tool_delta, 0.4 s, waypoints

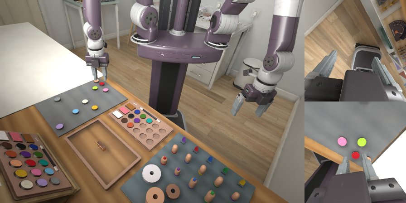R -221 469 706, 2 100 0, -100 1 -2, 35. L 415 440 481, 0 100 0, -100 0 -2, 94. Base. Camera 1265, 5 65 76, 100 -8 0

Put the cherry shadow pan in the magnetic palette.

R499500530499499500500 L500500500500500500500 B500500500
